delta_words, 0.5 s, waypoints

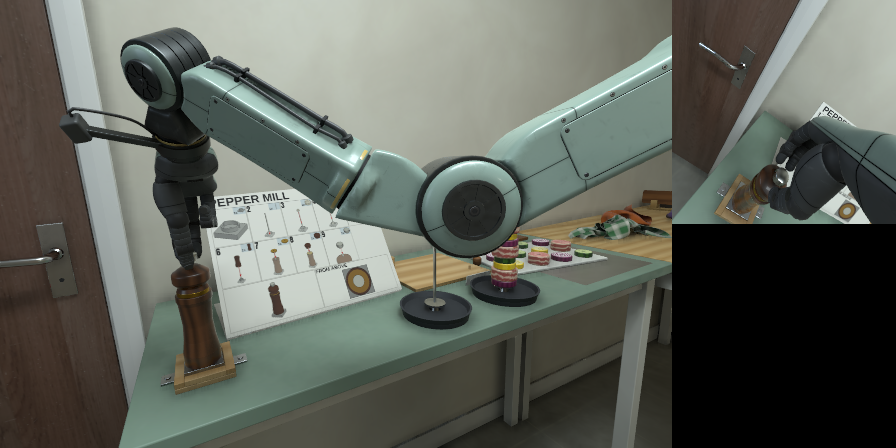R -236 122 482, 0 100 0, -37 0 93, 36, tips 19 29 148, 31 84 150, 8 84 150, -14 48 79. Base. Camera 325, -1 19 98, 100 6 0

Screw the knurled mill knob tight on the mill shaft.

R right 1 down 1 away 1 ccw 47 close 1t500500500i500500500m500500500r500500500
